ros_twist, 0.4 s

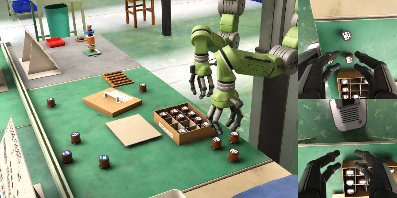R 310 -93 92, -1 2 -100, 17 99 1, 35, tips 19 -25 146, 18 25 146, -18 25 147, -18 -25 146. L 463 201 106, 0 1 -100, 98 -22 0, 35, tips 18 25 147, 18 -26 147, -18 -26 147, -18 26 146. Base. Camera 1313 1032 779, -49 -76 -43, -83 56 -5

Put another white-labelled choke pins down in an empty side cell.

right_twist: {linear: {x: 0.059, y: -0.259, z: -0.001}, angular: {x: 0.00, y: -0.01, z: -0.36}}
right_gripper: {position: 0.035}
right_thumb: {thumb_x: 0.000, thumb_y: 0.000, thumb_z: 0.000}
right_index: {index_x: 0.000, index_y: 0.000, index_z: 0.000}
right_middle: {middle_x: 0.000, middle_y: 0.000, middle_z: 0.000}
right_ring: {ring_x: 0.000, ring_y: 0.000, ring_z: 0.000}
left_twist: {linear: {x: 0.002, y: -0.073, z: -0.029}, angular: {x: -0.01, y: 0.01, z: 0.19}}
left_gripper: {position: 0.035}
left_thumb: {thumb_x: 0.000, thumb_y: 0.000, thumb_z: 0.000}
left_index: {index_x: 0.000, index_y: 0.000, index_z: 0.000}
left_middle: {middle_x: 0.000, middle_y: 0.000, middle_z: 0.000}
left_ring: {ring_x: 0.000, ring_y: 0.000, ring_z: 0.000}
cmd_vel: {linear: {x: 0.000, y: 0.000}, angular: {z: 0.000}}
